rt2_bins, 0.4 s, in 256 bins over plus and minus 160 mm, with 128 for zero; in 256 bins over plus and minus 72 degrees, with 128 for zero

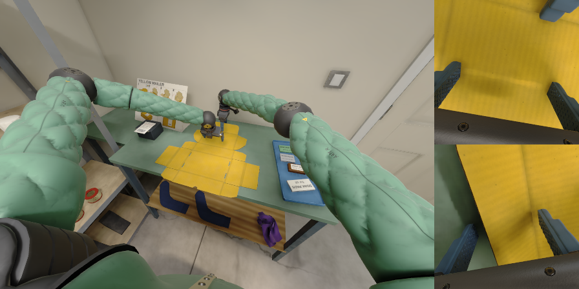R 954 232 866, -6 0 -100, -100 0 6, 76. L 823 264 858, 43 0 -91, -1 -100 0, 110. Base. Head 17 41. Camera 141 30 1444, 71 22 -67, 29 -96 0

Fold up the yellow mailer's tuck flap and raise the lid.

0 110 128 132 128 128 128 79 128 128 128 128 128 128 0 128 128 128 128 128
